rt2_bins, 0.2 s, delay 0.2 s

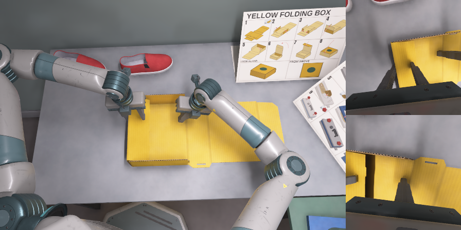R 586 17 16, -12 31 -94, 39 -86 -33, 0. L 504 175 80, 3 -7 -100, 41 -91 8, 50. Base. Camera 200 -139 1080, 34 17 -93, 39 -92 -3

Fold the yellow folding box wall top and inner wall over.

0 128 128 128 128 128 128 254 127 130 119 129 129 128 156 128 128 128
